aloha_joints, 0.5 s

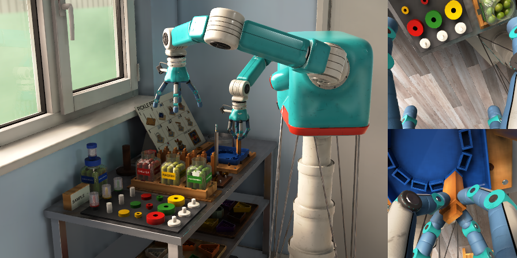R joints 25 86 -63 131 60 -63 -131, 259 -386 114, 1 0 -100, -99 -16 -1, 11, tips 0 -12 122, 16 0 123, 0 12 122, -16 0 123. L joints 106 41 -92 88 -69 79 -26, 479 104 369, 0 0 -100, 0 -100 0, 126, tips 0 73 123, 73 0 123, 0 -73 123, -73 0 123. Torso joints 493. Base. Camera 346 1711 732, 5 -96 -27, -100 -5 -1
[1.852, 0.723, -1.614, 1.538, -1.196, 1.376, -0.456, 1.00, 0.000, 0.073, 0.123, 0.073, 0.000, 0.123, 0.000, -0.073, 0.123, -0.073, 0.000, 0.123, 0.438, 1.497, -1.091, 2.285, 1.040, -1.095, -2.292, 0.09, 0.000, -0.012, 0.122, 0.016, 0.000, 0.123, 0.000, 0.012, 0.122, -0.016, 0.000, 0.123, 0.493, 0.000, 0.000, 0.000]

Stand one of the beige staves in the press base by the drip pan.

[1.852, 0.722, -1.614, 1.538, -1.196, 1.376, -0.456, 1.00, 0.000, 0.073, 0.123, 0.073, 0.000, 0.123, 0.000, -0.073, 0.123, -0.073, 0.000, 0.123, 0.434, 1.492, -1.094, 2.279, 1.033, -1.092, -2.292, 0.14, 0.000, -0.016, 0.122, 0.021, 0.000, 0.123, 0.000, 0.016, 0.122, -0.020, 0.000, 0.123, 0.493, 0.000, 0.000, -0.001]
